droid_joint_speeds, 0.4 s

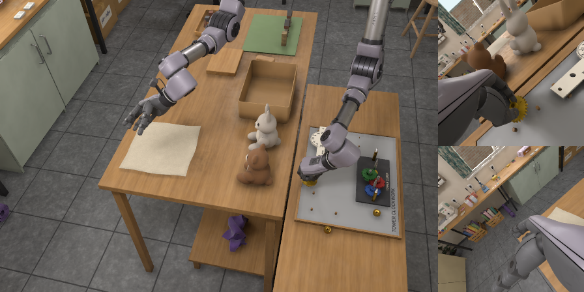R joints 48 -1 53 140 68 -34, 774 -276 354, 87 -8 -49, -31 -86 -40, 96, tips 15 -12 123, 26 105 124, 5 106 125, -16 106 122, -40 102 103. L joints 14 6 65 44 -78 -90, 448 222 58, 0 0 -100, -18 98 0, 9, tips 15 -34 124, 21 -59 125, 5 -56 125, -11 -40 59, -27 -38 54. Torso joints 675. Base. Camera 1383 535 1305, -53 -41 -74, -55 83 -6

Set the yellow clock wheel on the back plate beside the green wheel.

[0.00, 0.00, 0.00, 0.00, 0.00, 0.00, 0.00, 0.000, 0.000, 0.000, 0.000, 0.000, 0.000, 0.000, 0.000, 0.000, 0.000, 0.000, 0.000, 0.000, 0.000, 0.000, -0.02, 0.00, 0.08, 0.00, -0.04, 0.04, 1.00, 0.000, 0.000, 0.000, 0.000, 0.000, 0.000, 0.000, 0.000, 0.000, 0.000, -0.001, -0.002, 0.000, -0.003, -0.005, 0.000, 0.000, 0.000, 0.000]
